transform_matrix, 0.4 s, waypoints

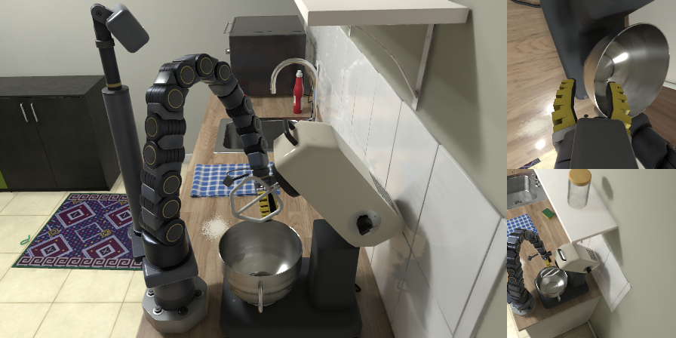R 272 38 205, 5 -47 -88, -59 -73 36, 45. Camera -9 -699 819, 26 81 -52, 95 -32 -2
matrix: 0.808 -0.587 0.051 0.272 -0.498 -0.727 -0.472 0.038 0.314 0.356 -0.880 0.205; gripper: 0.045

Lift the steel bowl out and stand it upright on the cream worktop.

matrix: 0.808 -0.586 0.053 0.274 -0.498 -0.728 -0.471 0.028 0.314 0.355 -0.881 0.168; gripper: 0.035
